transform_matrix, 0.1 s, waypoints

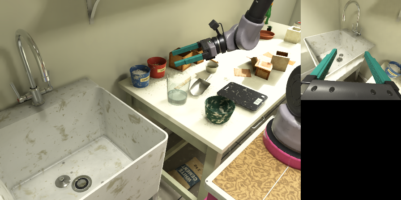R 681 -94 560, 63 70 -33, 74 -67 -1, 80. Camera 153 536 966, 59 -55 -59, -68 -73 0
matrix: 0.228 0.742 0.631 0.681 0.237 -0.671 0.703 -0.094 0.944 -0.011 -0.328 0.560; gripper: 0.080

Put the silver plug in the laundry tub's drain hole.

matrix: 0.290 0.734 0.614 0.732 0.297 -0.679 0.671 -0.019 0.910 -0.012 -0.415 0.526
